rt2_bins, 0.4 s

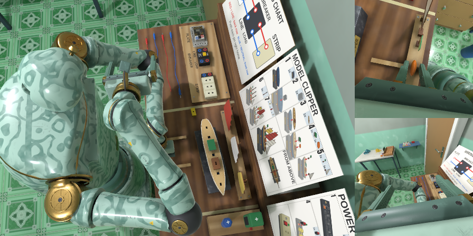R 288 96 492, 11 91 -40, 99 -7 12, 110. L 315 -105 35, 1 -50 -86, -100 0 -1, 28. Base. Camera 372 -375 1225, 2 37 -93, 99 -14 -3

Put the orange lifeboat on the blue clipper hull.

0 128 128 128 128 128 128 0 128 128 128 127 130 128 207 128 128 128
